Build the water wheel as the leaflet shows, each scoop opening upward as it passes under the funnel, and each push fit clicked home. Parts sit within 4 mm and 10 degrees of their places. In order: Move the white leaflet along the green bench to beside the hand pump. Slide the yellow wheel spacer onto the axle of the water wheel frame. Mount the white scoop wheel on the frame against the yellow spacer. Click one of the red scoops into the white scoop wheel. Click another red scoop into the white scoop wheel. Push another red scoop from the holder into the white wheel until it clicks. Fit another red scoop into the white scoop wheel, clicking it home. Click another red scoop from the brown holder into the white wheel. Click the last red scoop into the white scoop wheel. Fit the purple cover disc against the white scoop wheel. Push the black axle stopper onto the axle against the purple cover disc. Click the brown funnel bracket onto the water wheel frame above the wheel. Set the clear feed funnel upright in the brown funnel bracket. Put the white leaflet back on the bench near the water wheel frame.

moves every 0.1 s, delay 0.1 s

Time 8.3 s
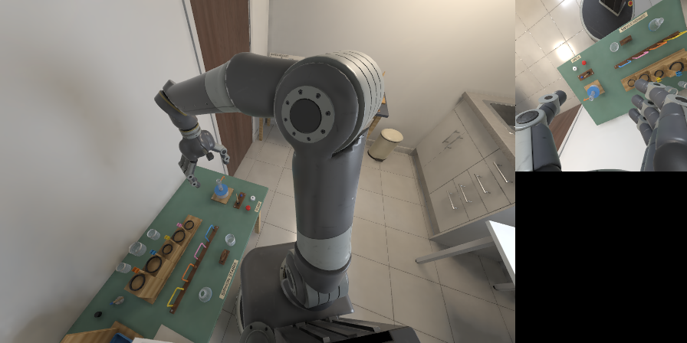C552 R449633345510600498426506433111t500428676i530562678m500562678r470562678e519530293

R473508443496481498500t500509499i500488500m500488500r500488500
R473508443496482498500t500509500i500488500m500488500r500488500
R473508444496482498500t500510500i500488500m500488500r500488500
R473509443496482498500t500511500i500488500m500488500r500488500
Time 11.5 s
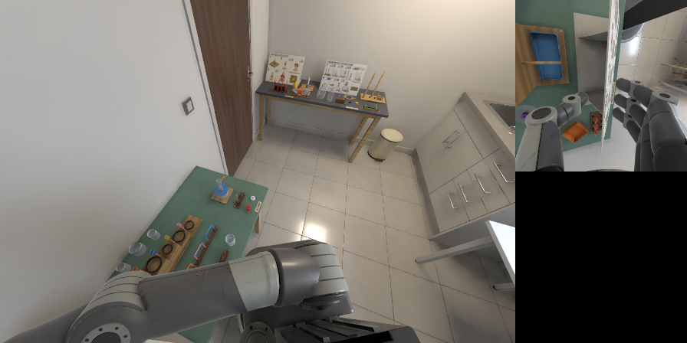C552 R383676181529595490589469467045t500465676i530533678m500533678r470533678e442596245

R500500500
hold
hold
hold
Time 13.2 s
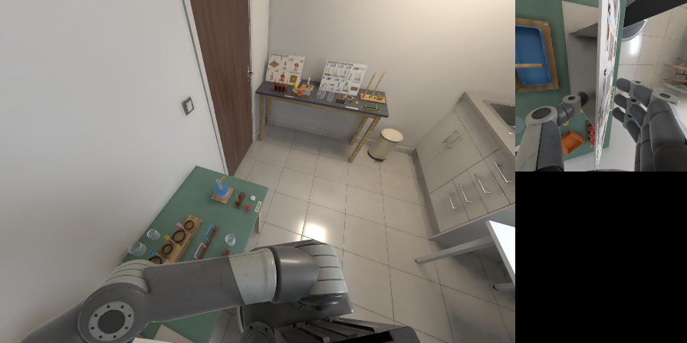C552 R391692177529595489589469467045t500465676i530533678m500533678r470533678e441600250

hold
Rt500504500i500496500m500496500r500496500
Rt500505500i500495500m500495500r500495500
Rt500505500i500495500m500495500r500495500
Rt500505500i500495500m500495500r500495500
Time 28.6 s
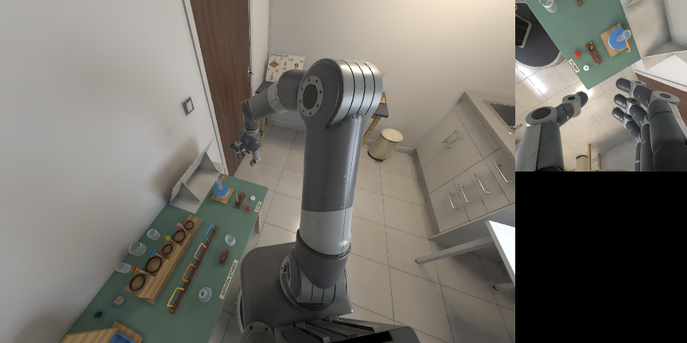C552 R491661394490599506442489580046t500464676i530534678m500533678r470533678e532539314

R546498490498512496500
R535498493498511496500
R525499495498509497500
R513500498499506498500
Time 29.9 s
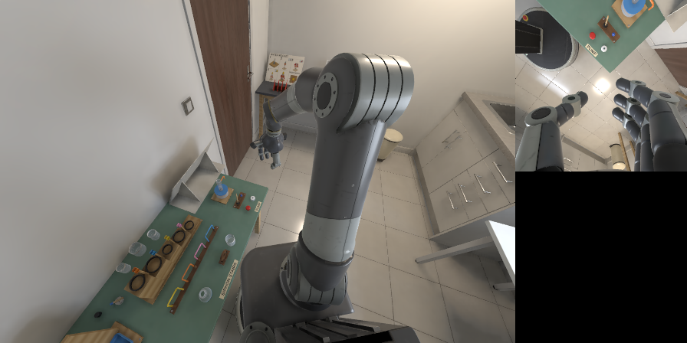C552 R515660389499600503463497593046t500464676i530534678m500533678r470533678e536535308

B500500461
R502500501 B500500448
R502500500 B500500438
B500500432
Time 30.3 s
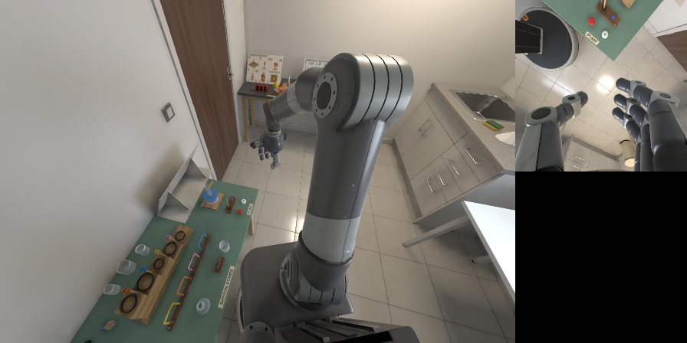C552 R515660389499600503463497593046t500464676i530534678m500533678r470533678e536535308

R501500500 B500500431
B500500434
B500500440
B500500450
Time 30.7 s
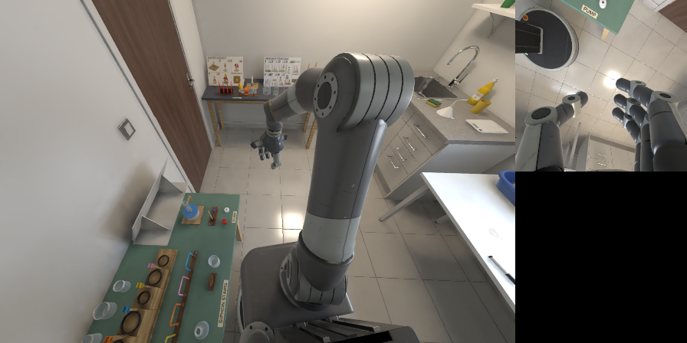C552 R515660389499600503463497593046t500464676i530534678m500533678r470533678e536535308

B500500464
R498500499 B500500480
B499500494
B495500500
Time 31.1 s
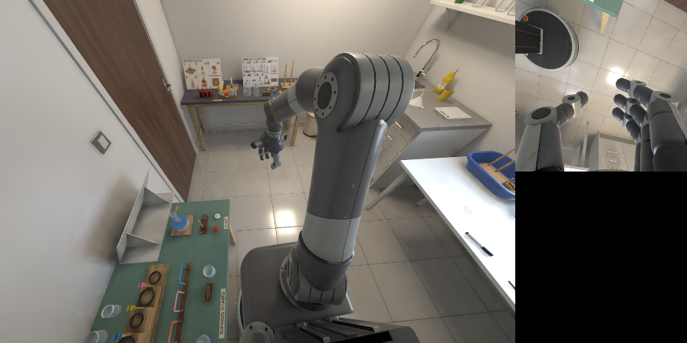C552 R515660389498600503463497593046t500464676i530534678m500533678r470533678e536535307

B488500501
R500499499 B481500501
B474500500
B468500500
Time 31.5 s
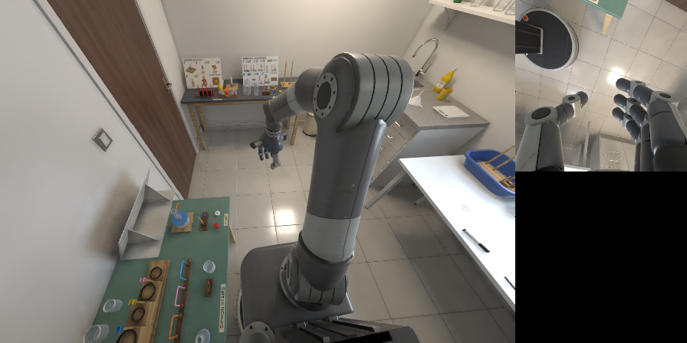C552 R515660389499600503463497593046t500464676i530534678m500533678r470533678e535535307

B462500500
B456500500
B451500500
B446500500
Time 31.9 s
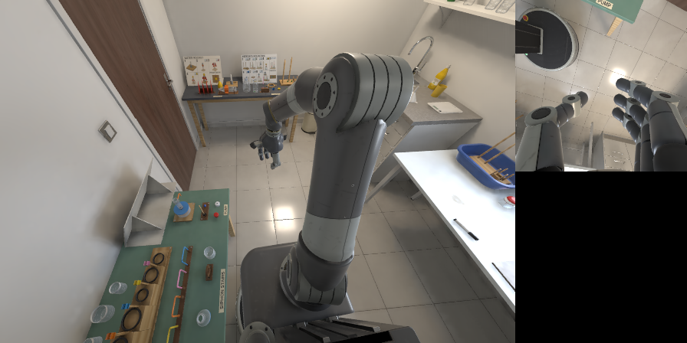C552 R515660389499600503463497593046t500464676i530534678m500533678r470533678e535535308

B442500500
B438500500
B435500500
B432500500
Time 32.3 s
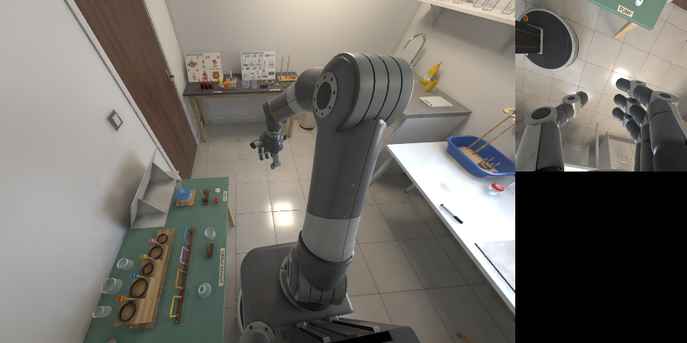C552 R515660389499600503463497593046t500464676i530534678m500533678r470533678e535535308

B430500500
B428500500
B427500500
B428500500
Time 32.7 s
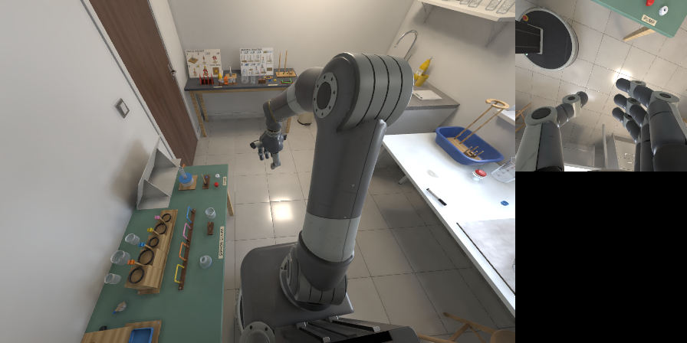C552 R515660389499600503463497593046t500464676i530534678m500533678r470533678e535535308

B429500500
B430500500
B431500500
B434500500
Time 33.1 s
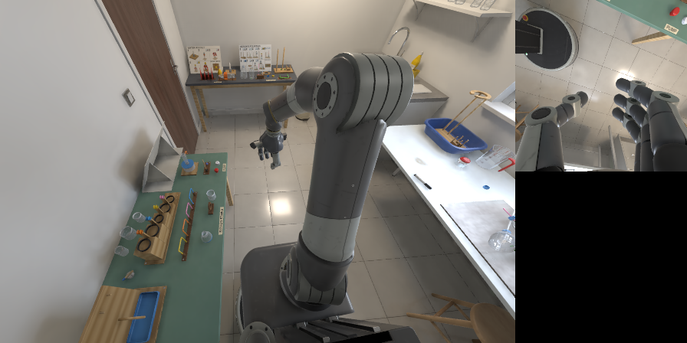C552 R515660389499600503463497593046t500464676i530534678m500533678r470533678e535535308

B437500500
B441500500
B445500500
B449500500
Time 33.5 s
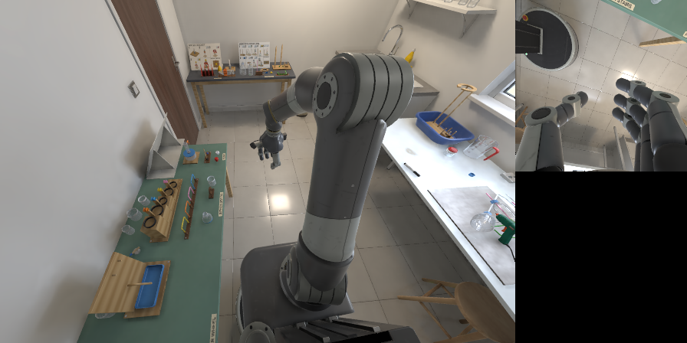C552 R515660389499600503463496593046t500464676i530534678m500533678r470533678e535535308

B455500500
B461500500
B466500500
B472500500
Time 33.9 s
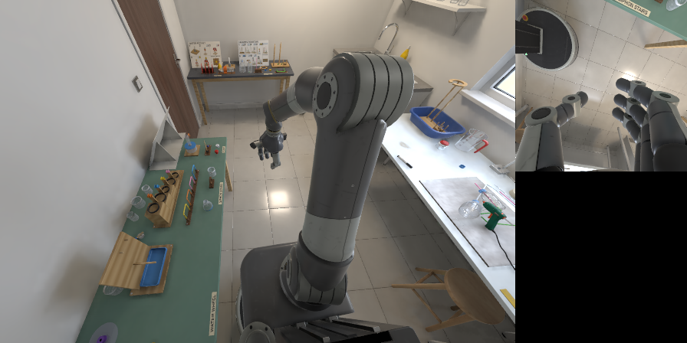C552 R515660389499600503463496593046t500464676i530534678m500533678r470533678e535535308

B479500500
B486500500
B493500500
B498500502
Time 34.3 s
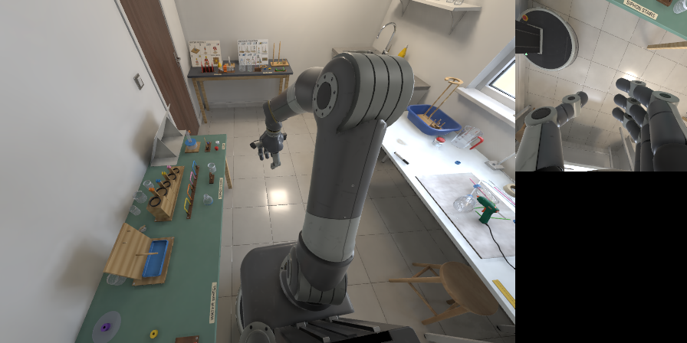C552 R515660389499600503463496593046t500464676i530534678m500533678r470533678e535535308

B500500507
B500500514
B500500521
B500500528
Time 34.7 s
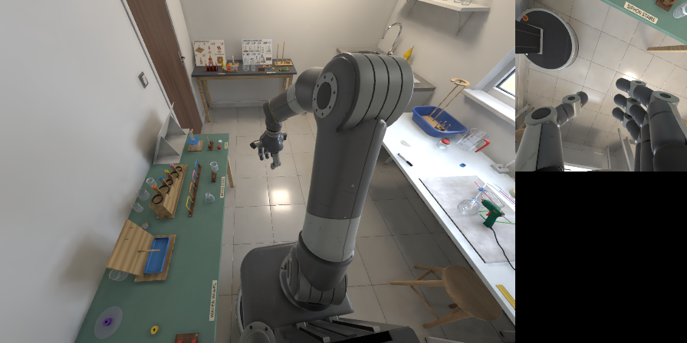C552 R515660389499600503463497593046t500464676i530534678m500533678r470533678e535535308

R499500500 B500500535
B500500541
B501500547
B500500553
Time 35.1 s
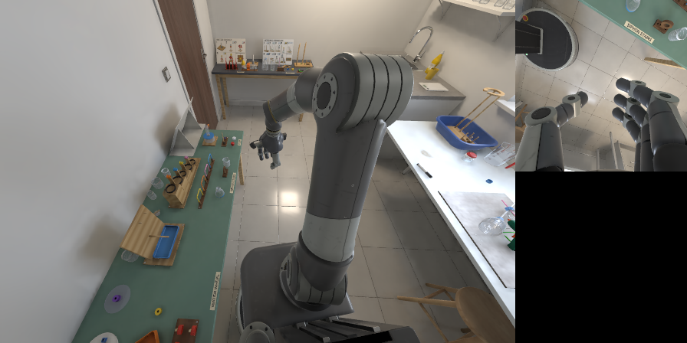C552 R515660389499600503463497593046t500464676i530534678m500533678r470533678e535535308

B500500558
B500500563
R499500499 B500500568
R499500500 B500500572
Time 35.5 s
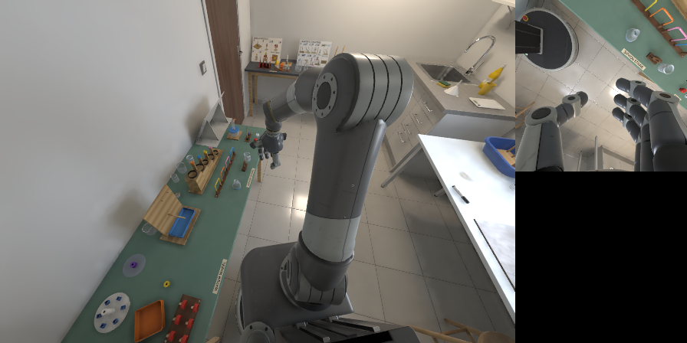C552 R514660389499600503463497593046t500464676i530534678m500533678r470533678e535535308

B500500575
B500500577
B500500580
B500500582
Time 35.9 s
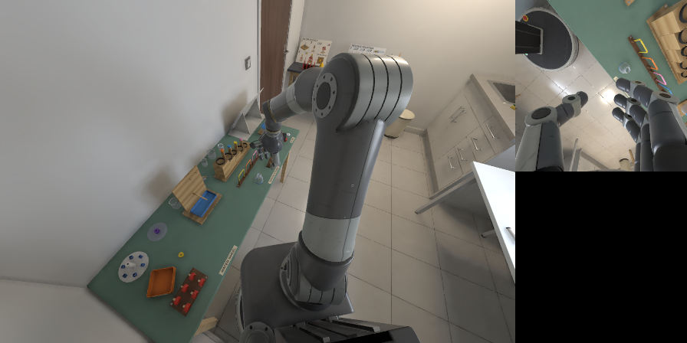C552 R514660389499600503463497593046t500464676i530534678m500533678r470533678e535535308

B500500583
B500500583
B500500583
B500500583
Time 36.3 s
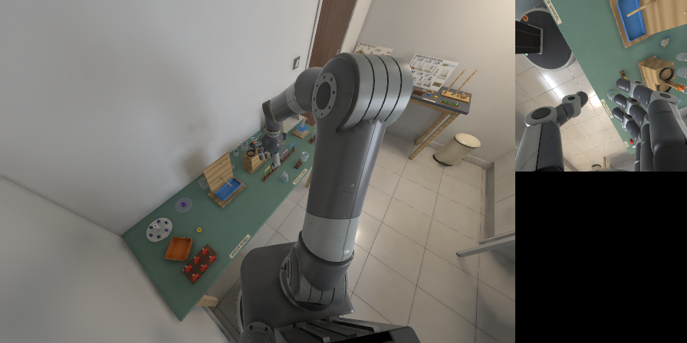C552 R514660389499600503463497593046t500464676i530534678m500533678r470533678e535535308

B500500581
B500500579
B500500577
B500500574
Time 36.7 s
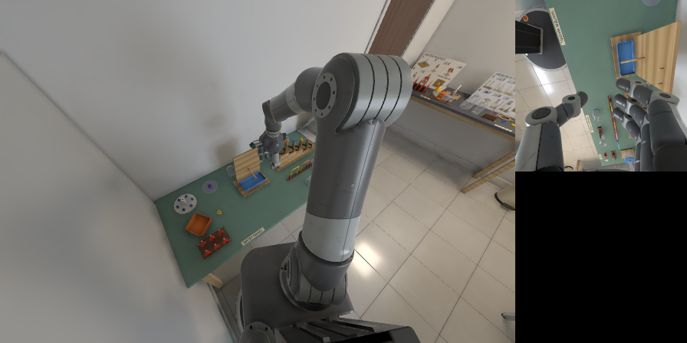C552 R514660389499600503463497593046t500464676i530534678m500533678r470533678e535535308

B500500569
B500500565
B500500561
B500500556
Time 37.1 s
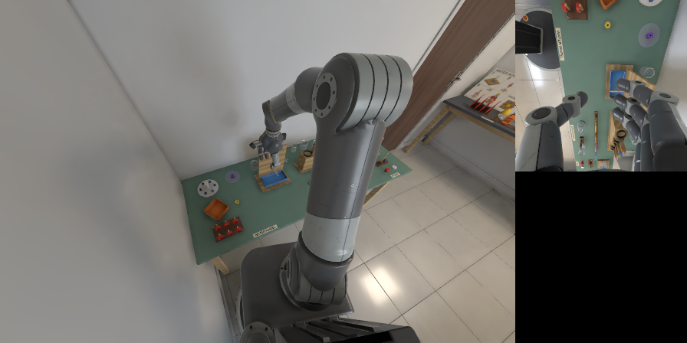C552 R514660389499600503463497593046t500464676i530534678m500533678r470533678e535535308

B500500550
R501500500 B500500543
B500500537
B500500531
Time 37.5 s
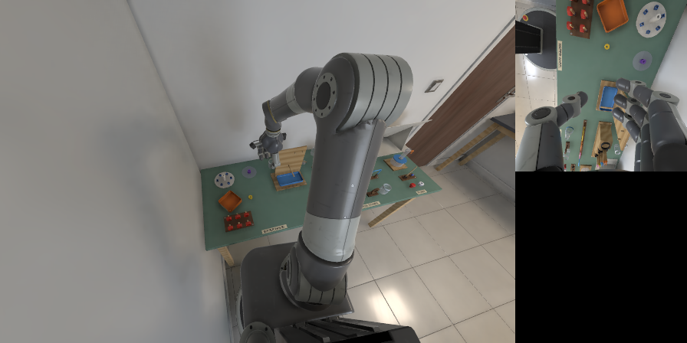C552 R515660389499600503463497593046t500464676i530534678m500533678r470533678e535535308

R501500500 B500500524
B500500517
R502500500 B500500510
hold
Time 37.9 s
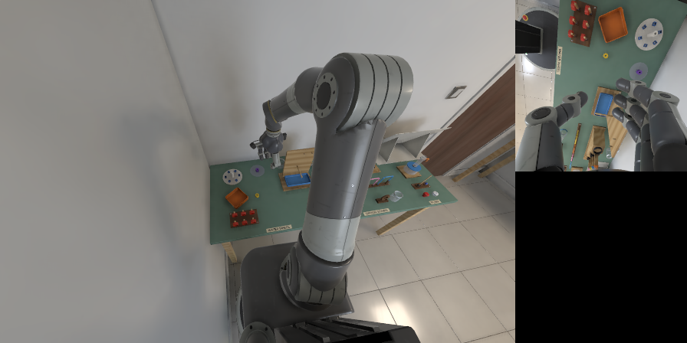C552 R515660389499600503463497593046t500464676i530534678m500533678r470533678e536535308

hold
hold
Rt500495502i500508502m500505502r500508502
Rt500479506i500532504m500521505r500529504
Rt500463505i500565494m500540504r500566494
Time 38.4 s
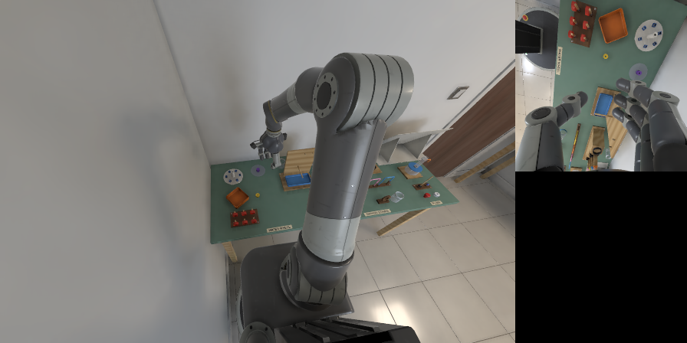C552 R515660389499600503463497593051t500462677i530538680m500536679r470538680e536535308

Rt500452499i500575481m500546499r500576481
Rt500464496i500556477m500536495r500551481
Rm500520495
Rt500488496i500512490r500514489
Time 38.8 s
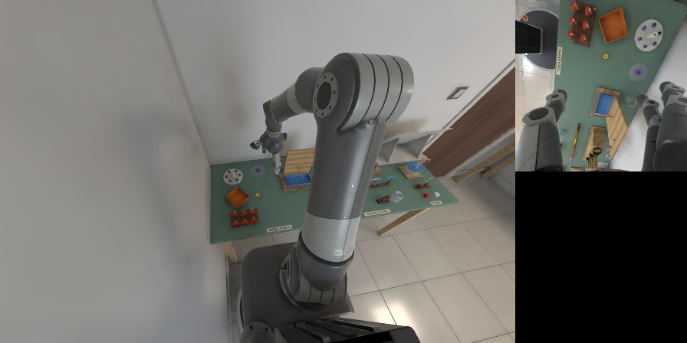C552 R515660389499600503463497593146t500416679i530617664m500586680r470613666e536535308

Rr500510492
R499500500t500497498m500499499r500508494
R499505501500501500500t500507499m500491500
R498512502500503501500t500510499m500488500
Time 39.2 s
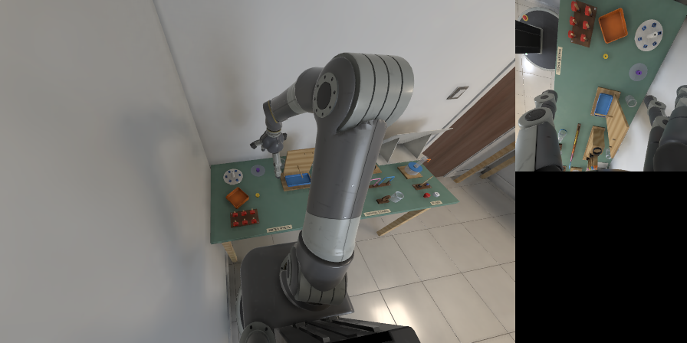C552 R515660389499600503464497593152t500410676i530625657m500588678r470625657e535535308

R497519503499504501500t500511500m500489500
R496523503499504501500t500509499m500489499
R494526504499504501500t500508500m500489500
R493529504500504501500t500506500m500489500
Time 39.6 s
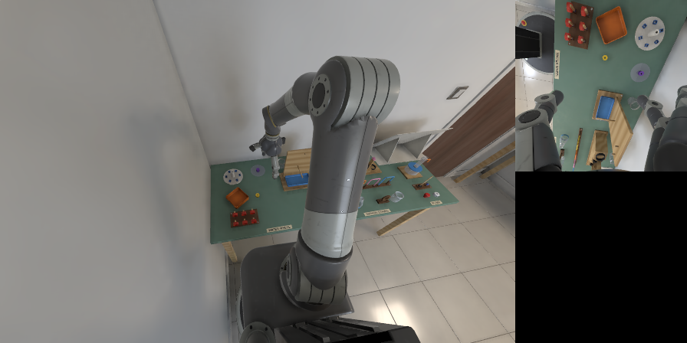C552 R513669390498600502469498595126t500423676i530625657m500572678r470625657e535539315

R493531504500504501500t500506500m500488500
R492531503500505501500t500507500m500489500
R492531503500505500500t500508500m500488500
R492532503501505500500t500508499m500488500
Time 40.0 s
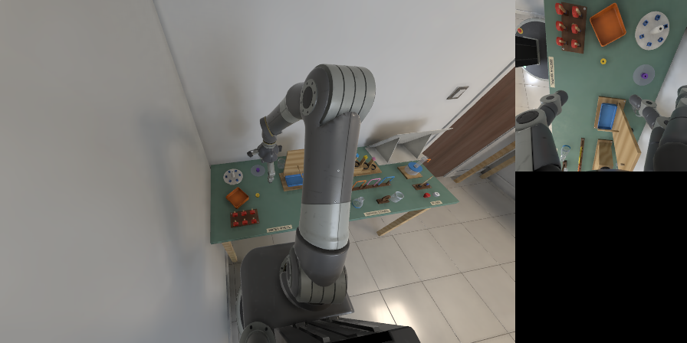C552 R510681391496600501475498597108t500429676i530625657m500560678r470625657e533544322

R491532503501506500500t500509499m500488498
R491532502500506500500t500509500m500488492
R491532501501506500500t500509500m500488486
R492532501501506500500t500510500m500488485
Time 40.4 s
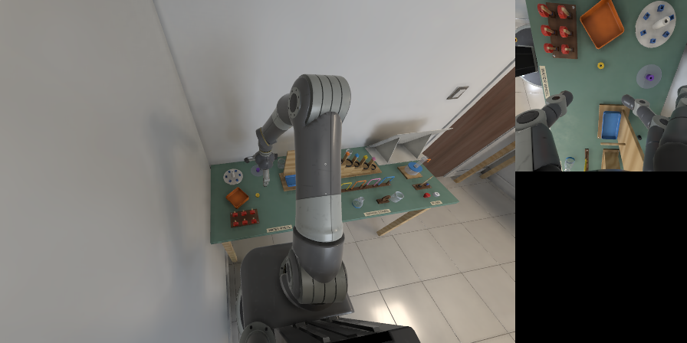C552 R506697393497600501485499599080t500440676i530625657m500542673r470625657e528554333

R492532501501506499500t500510500m500490490
R492532501501506499500t500511495m500497495
R493533499501505499500t500512489m500498498
R494533499501504499500t500512485
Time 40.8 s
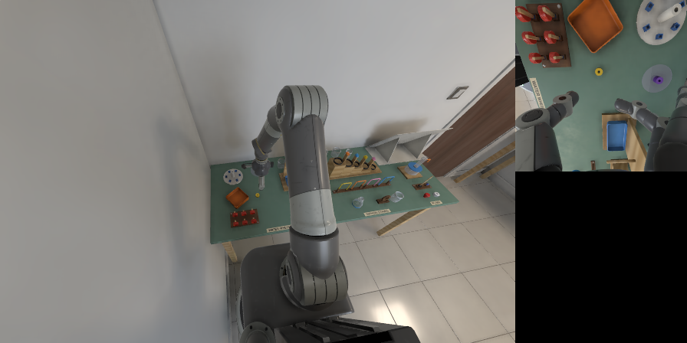C552 R503710393498600502493498600059t500450675i530625657m500532661r470625657e524560338

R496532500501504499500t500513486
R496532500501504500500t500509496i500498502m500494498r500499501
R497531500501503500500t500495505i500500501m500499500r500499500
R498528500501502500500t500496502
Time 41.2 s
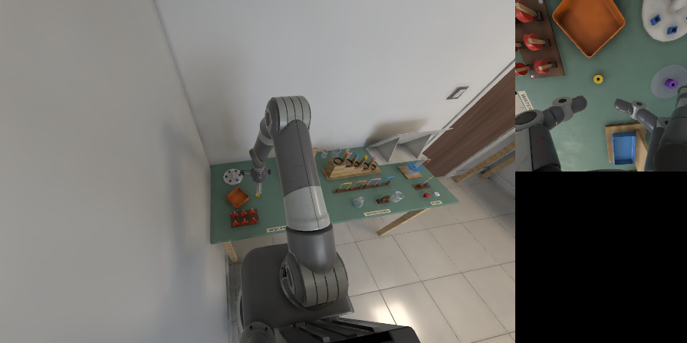C552 R501725393499600502500498600041t500466659i530625657m500530659r470625657e518570344

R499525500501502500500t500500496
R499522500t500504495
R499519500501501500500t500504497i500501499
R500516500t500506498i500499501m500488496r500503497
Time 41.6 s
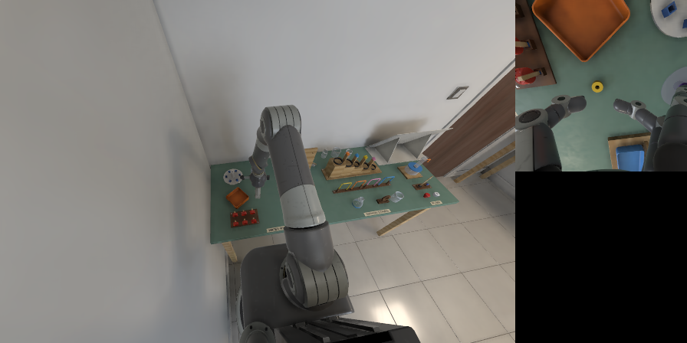C552 R500737393500600503503497600042t500465659i530624658m500530660r470619662e514580349

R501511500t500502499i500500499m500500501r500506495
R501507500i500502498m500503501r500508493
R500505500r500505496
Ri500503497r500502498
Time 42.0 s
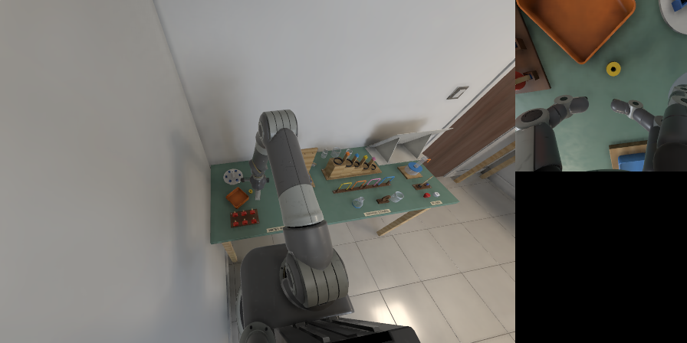C552 R500741393500600503503497600036t500468658i530621660m500528660r470622659e514583351

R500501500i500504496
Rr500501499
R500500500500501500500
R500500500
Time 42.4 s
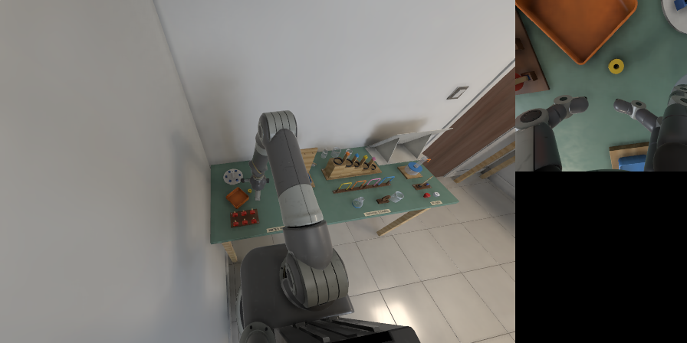C552 R500742393500600503503497600040t500468658i530621660m500531660r470624657e514584351

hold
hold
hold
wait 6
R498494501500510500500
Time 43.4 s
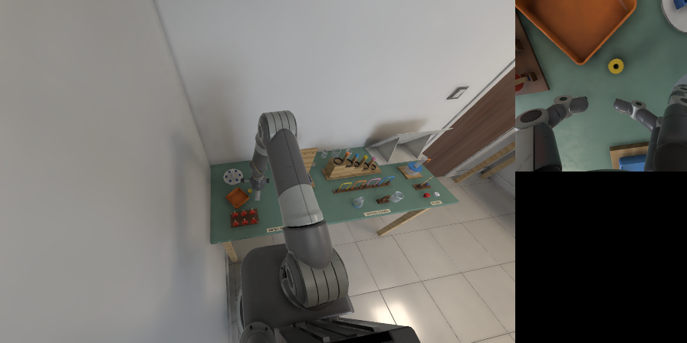C552 R500742393500600503504497600040t500467658i530621660m500531660r470625657e514584351

R495487503500521500500
R491480504500527500500
R490477504499530501500
R489477505499532501500
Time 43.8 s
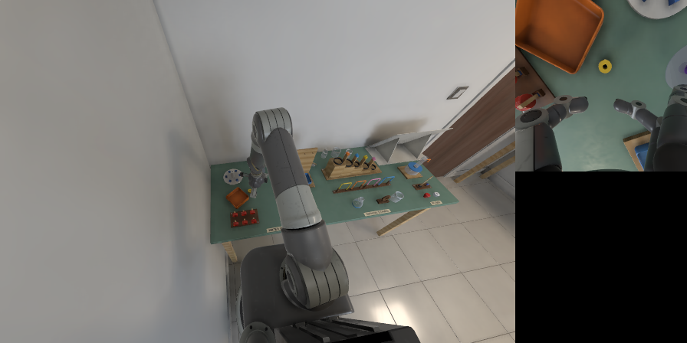C552 R497734395500600503541497591040t500467658i530621660m500531660r470625657e509579347

R490480505499532500500
R490484505500531500500
R490488505500531500500e485496492
R491491505500532500500
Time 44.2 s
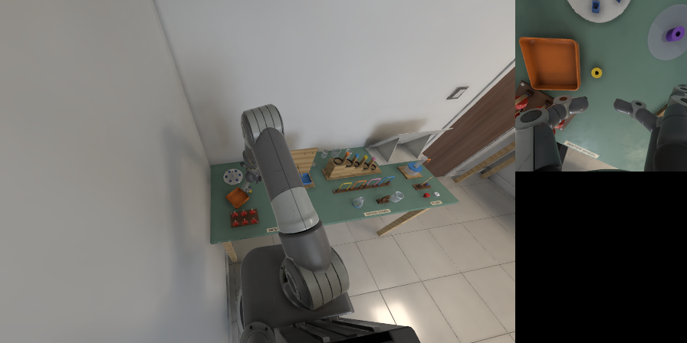C552 R492727397501600502580498560040t500467658i530621660m500531660r470625657e501575342

R492494505499532500500
R492499503499531500500
R493502503500531500500
R494506503500531500500
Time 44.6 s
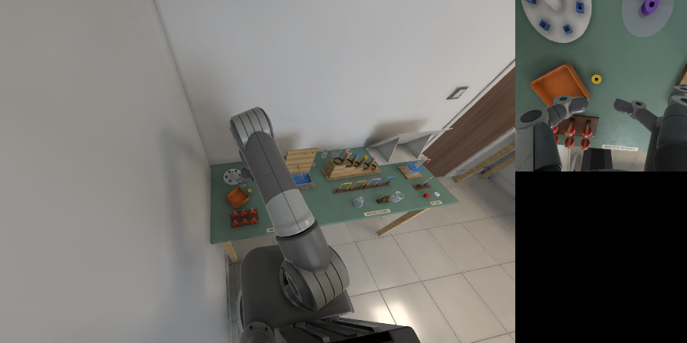C552 R489726399501600501599499515040t500467658i530621660m500531660r470625657e493577340

R495509503500531499500
R496514502500531499500
R496519502500531499500
R498523501500530499500
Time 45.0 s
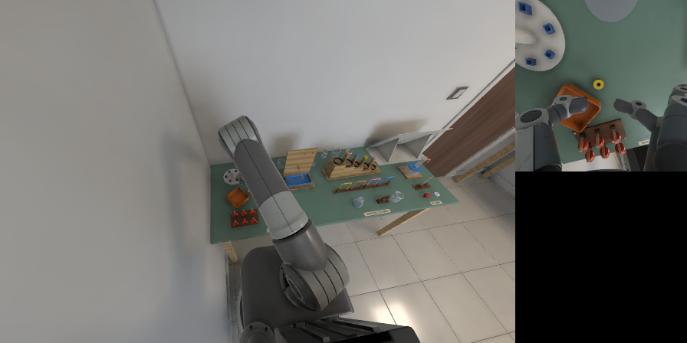C552 R487732400502600499595497467040t500467658i530621660m500531660r470625657e485585339

R499525501500527499500
R499521500500519500500
R500514500500511500500
R501508500501505500500
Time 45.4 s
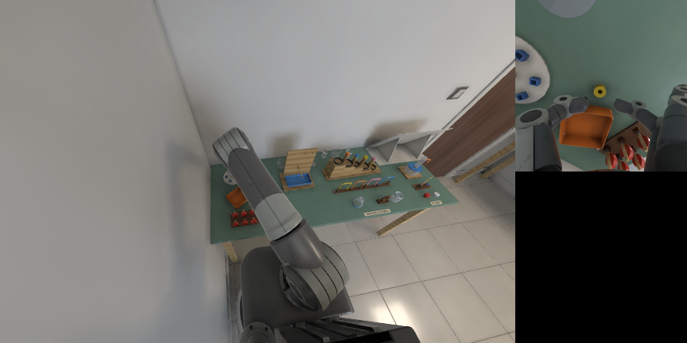C552 R487741400503600497580496440040t500467658i530621660m500531660r470625657e481594340

R500504500501502500500
R500502500500501500500
hold
hold
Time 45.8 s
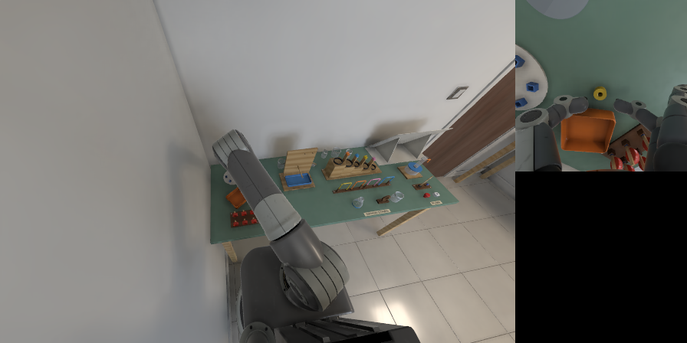C552 R486742400503600498578496438040t500467658i530621660m500531660r470625657e481596341

hold
R500500499
hold
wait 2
R500511500
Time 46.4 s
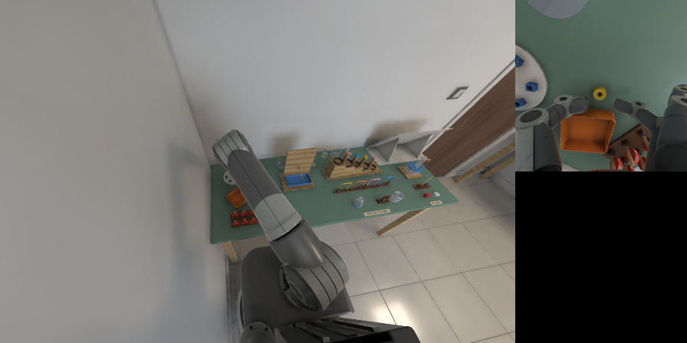C552 R486742400503600498579497438040t500467658i530621660m500531660r470625657e481595341

R501521500
R501521499
R500513500
R500507499
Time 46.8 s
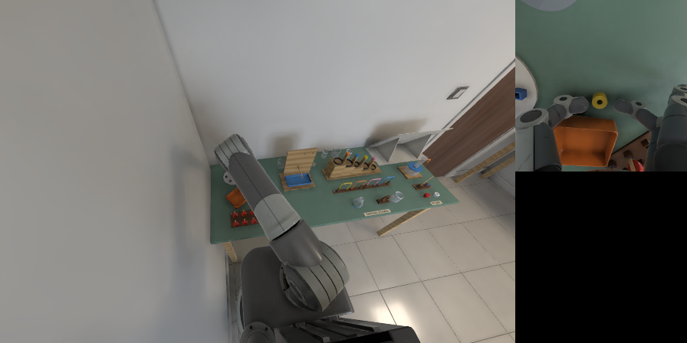C552 R487750400503600498579496438040t500467658i530621660m500531660r470625657e481602342

R500504500
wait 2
Rt500499501
Rt500504501i500503497m500496500
Rt500505501m500495500
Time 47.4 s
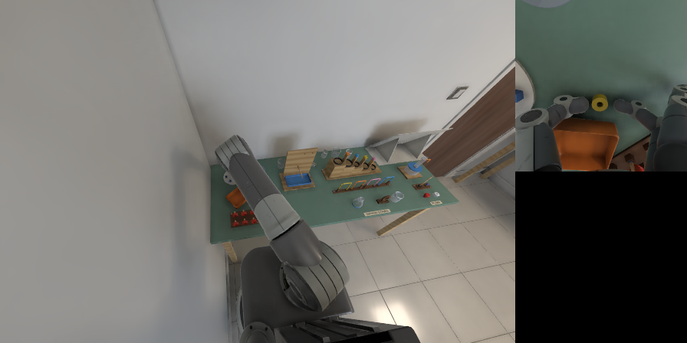C552 R487751400503600498579497438039t500468657i530621660m500531660r470625657e481602343

hold
Rt500503500m500495500
Rt500502500m500495500
Rt500502500m500495500
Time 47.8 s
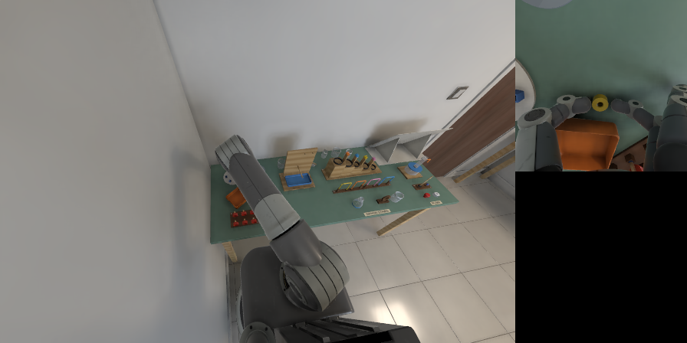C552 R486751400502600498579497438029t500472658i530620661m500525660r470625657e481602343

Rt500503500m500495500
Rt500504500m500495500
Rm500499500
Rt500500499m500498499r500499501
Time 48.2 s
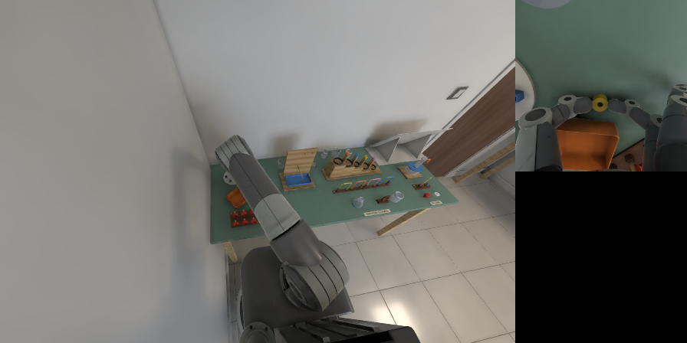C552 R487751400502600498579497438022t500474658i530620661m500520660r470625657e481602343

Rt500502499i500501499m500494497r500495504
Rt500503498i500496503m500491496r500493506
Ri500493505r500493506
Rt500506498i500493505m500492496r500492506
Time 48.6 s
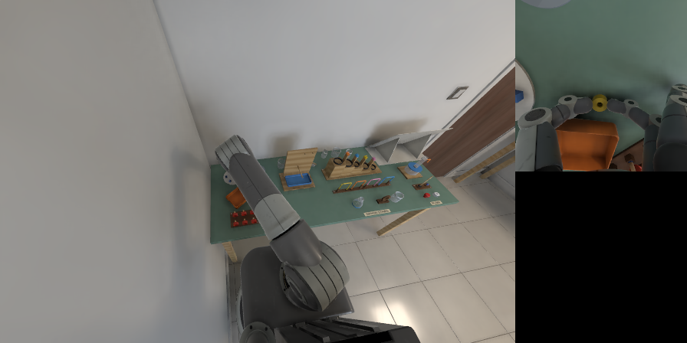C552 R487751400503600498579497438021t500475657i530616665m500519659r470620661e481602343

Ri500495503m500492497r500492506
Ri500496503r500492506
Rr500492505
R499500501i500497502r500492505
